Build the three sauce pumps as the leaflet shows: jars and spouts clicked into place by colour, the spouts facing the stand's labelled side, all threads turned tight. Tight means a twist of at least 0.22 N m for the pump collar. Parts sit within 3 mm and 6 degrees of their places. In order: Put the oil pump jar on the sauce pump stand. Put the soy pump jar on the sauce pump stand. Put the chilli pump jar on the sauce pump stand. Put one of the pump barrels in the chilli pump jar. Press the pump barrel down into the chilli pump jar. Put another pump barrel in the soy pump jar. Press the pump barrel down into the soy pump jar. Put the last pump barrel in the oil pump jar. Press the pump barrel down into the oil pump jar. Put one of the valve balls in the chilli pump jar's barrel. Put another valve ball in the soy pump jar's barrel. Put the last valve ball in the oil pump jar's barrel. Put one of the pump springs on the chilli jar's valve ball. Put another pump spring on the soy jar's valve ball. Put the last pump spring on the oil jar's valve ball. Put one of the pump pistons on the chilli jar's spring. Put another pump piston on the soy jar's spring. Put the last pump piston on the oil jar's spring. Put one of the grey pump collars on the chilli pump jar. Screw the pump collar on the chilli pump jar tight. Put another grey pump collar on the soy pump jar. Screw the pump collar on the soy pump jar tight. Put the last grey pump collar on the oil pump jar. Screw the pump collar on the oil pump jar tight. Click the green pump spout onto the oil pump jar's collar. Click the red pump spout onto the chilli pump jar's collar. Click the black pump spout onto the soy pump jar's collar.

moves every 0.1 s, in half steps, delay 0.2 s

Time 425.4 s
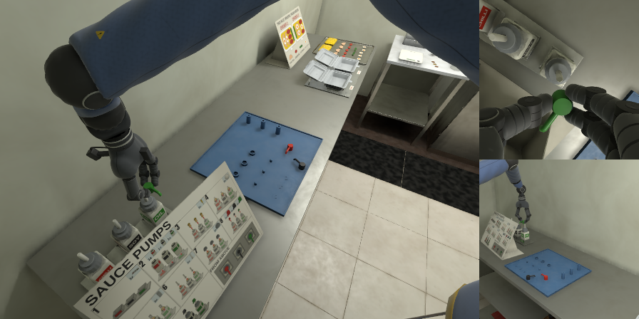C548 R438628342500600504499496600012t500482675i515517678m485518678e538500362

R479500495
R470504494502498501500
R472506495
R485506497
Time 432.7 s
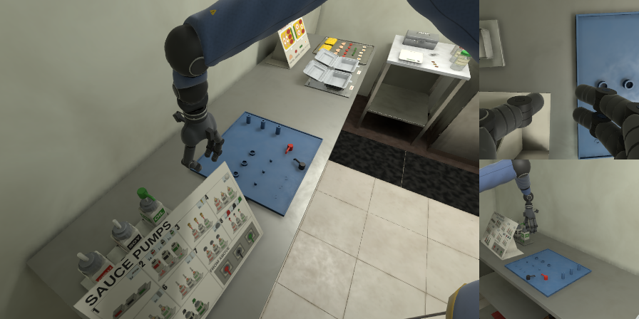C548 R478635375501600503568497573036t500470676i515528678m485528678e579508400

R600530571501560498500e592536550
R602530570498560499500e596542548
R601530572498560499500e599540543
R601530572500560500500e598540538
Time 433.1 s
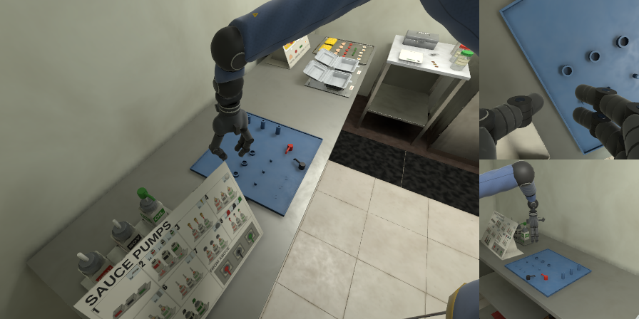C548 R500642391501600502592498538036t500470676i515528678m485528678e600515411

R601528572501556498500e599542533
R602528570500554497500e598540528
R602530570500552497500e599540523
R600530571501548498500e598538518
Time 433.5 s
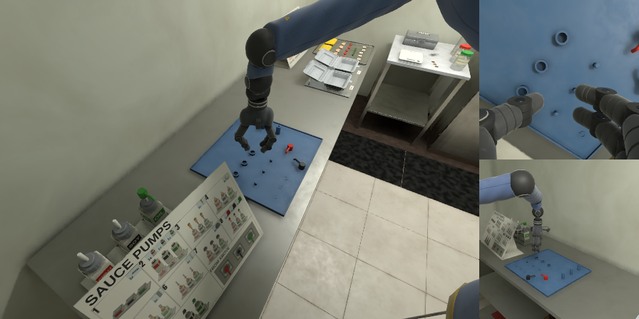C548 R521648407502600500600498497036t500470676i515528678m485528678e622522419

R598528569501544498500e594536513
R596528568501540498500e592536509
R586528561501534498500e577534506
R573528549501524498500
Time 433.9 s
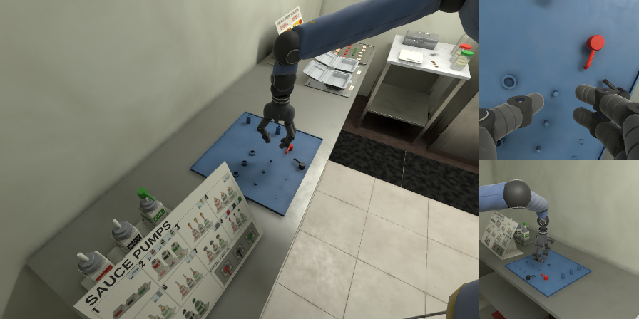C548 R542655422502600498593497463036t500470676i515528678m485528678e642530421

R550524533501516498500
R531520519501510498500
R514514508
hold
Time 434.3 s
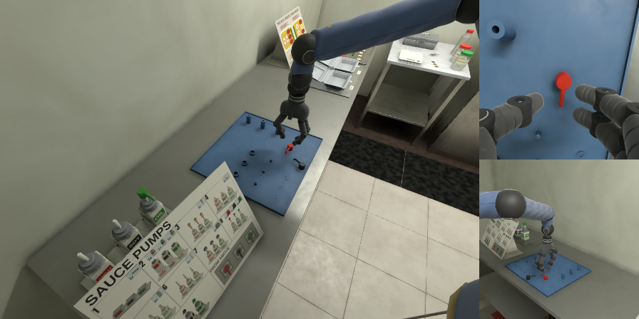C548 R555662431503600498586497448036t500470676i515528678m485528678e652535422

hold
hold
R500510497500502500500e500518503
R501524498e499534504
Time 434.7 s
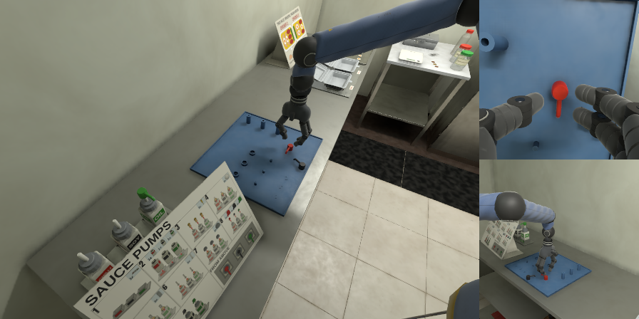C548 R556663432503600498585496447036t500470676i515528678m485528678e653535422

R501538498500502500500
R501538498
R500530497
R501518496
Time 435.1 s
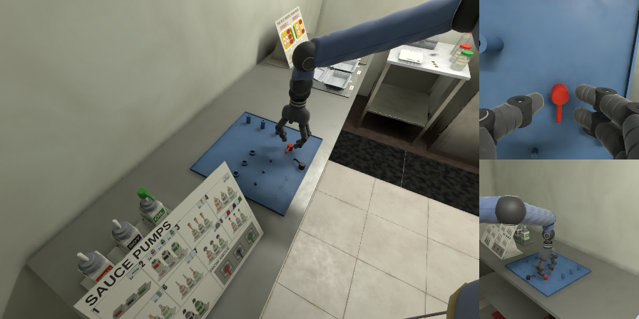C548 R556669433503600498584496446036t500470676i515528678m485528678e652540422

R501506496
hold
R501498498
hold
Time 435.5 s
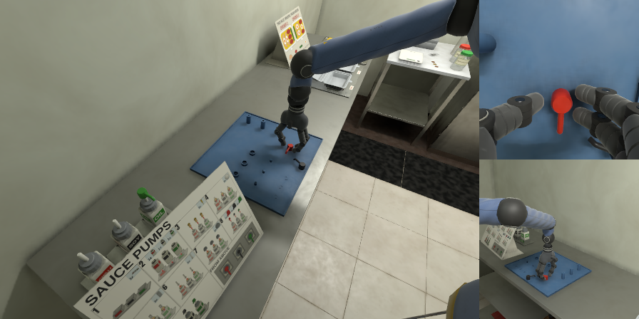C548 R556673432503600498584496446036t500470676i515528678m485528678e651542423

hold
hold
Rt500505500i500495500m500495500
hold
Rt500505500i500495500m500495500
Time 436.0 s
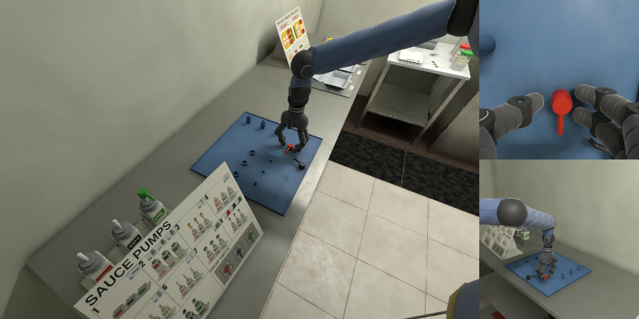C548 R556673433503600498584496446036t500470676i515528678m485528678e651542423

Rt500505500i500495500m500495500
Rt500505500i500495500m500495500
Rt500505500i500495500m500495500
Rt500505500i500495500m500495500
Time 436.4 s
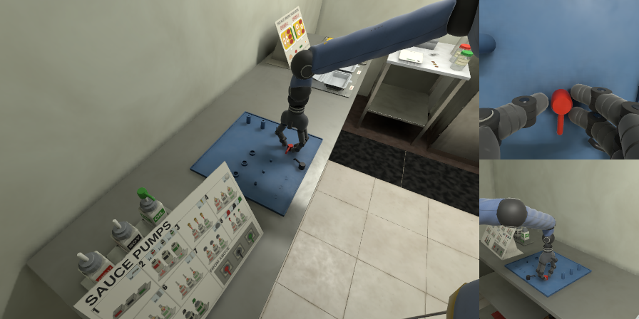C548 R556673433503600498584496446022t500477676i515522678m485522678e651542423

Rt500499500i500495500m500499500
Rt500503499i500498499m500497499
Rt500507497i500496498m500494498
Rt500510496i500495497m500494497
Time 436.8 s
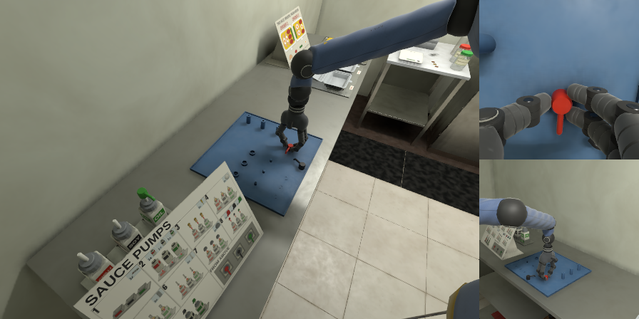C548 R556673433503600498584496446018t500478677i515518679m485519679e651542423

Rt500507497i500496498m500495498
Rt500507498i500495498m500494498
hold
Rt500507498
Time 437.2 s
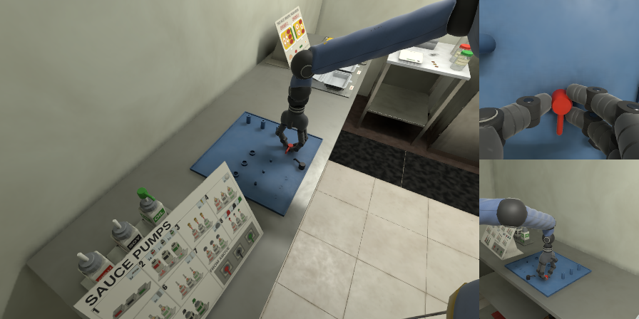C548 R556673433503600498584496446015t500480676i515518678m485519678e651542423

hold
Rt500508497
R500486497t500513495i500490497m500489496
R498468496t500521491i500484494m500483494
R486450485500496500500t500523489i500482493m500481492
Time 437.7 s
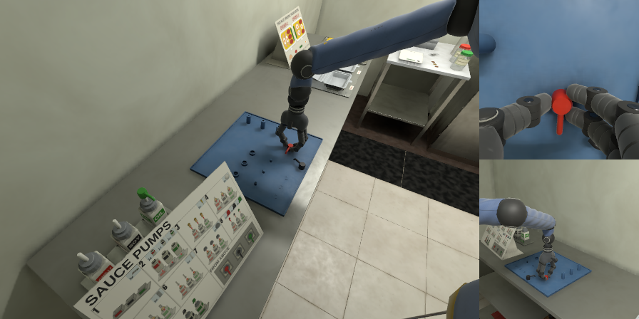C548 R556673433503600498584496446015t500480676i515518678m485519678e652541423

R464436467500492500500t500523489i500482493m500481492
R438432449500486500500t500524488i500481492m500479491e447466499
R417438434500482500500t500525488i500480492e425464498
R407446424500478500500e410462495
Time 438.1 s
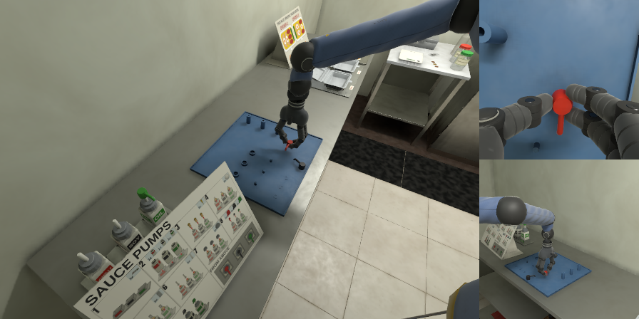C548 R551663428502600498586497450013t500482676i515517677m485518678e648537422

R403454422500476500500m500478491e407468493
R403456422499474502500e405470489
R405456420499472502500e403472485
R405454420500472500500e399468480
